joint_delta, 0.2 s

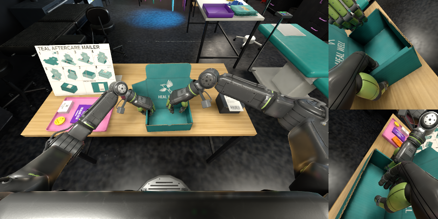R joints 66 39 -76 98 92 -59 -37, 447 -61 928, 1 0 -100, 3 100 0, 23, tips 15 28 124, 21 66 126, 4 66 126, -12 66 122, -28 69 109. L joints 38 25 -39 81 72 -78 -58, 481 96 841, 0 -1 -100, -3 100 -1, 3, tips 13 -42 121, 17 -59 125, 3 -60 124, -12 -60 121, -26 -61 109. Torso joints 471. Base. Head 0 54. Camera 97 0 1430, 58 0 -81, 0 -100 0

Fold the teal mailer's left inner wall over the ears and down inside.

R500500500500500500500501t500499500i500500500m500500500r500500500l500500500 L500500500500499500501497t506467480i503521491m502510495r500503499l498500500 B500500500 E500500
